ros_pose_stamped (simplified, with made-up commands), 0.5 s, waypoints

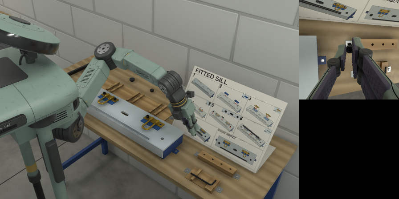R 628 -282 123, 32 -24 -92, 14 -94 30, 10. Base. Camera -156 -898 976, 54 60 -59, 75 -67 1
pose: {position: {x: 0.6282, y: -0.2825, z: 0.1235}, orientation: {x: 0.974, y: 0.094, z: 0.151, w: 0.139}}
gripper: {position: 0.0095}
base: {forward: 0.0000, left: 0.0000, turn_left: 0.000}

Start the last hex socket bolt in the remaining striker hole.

pose: {position: {x: 0.6109, y: -0.1864, z: 0.1375}, orientation: {x: 0.869, y: 0.486, z: 0.039, w: 0.084}}
gripper: {position: 0.0000}
base: {forward: -0.0001, left: 0.0001, turn_left: 0.000}
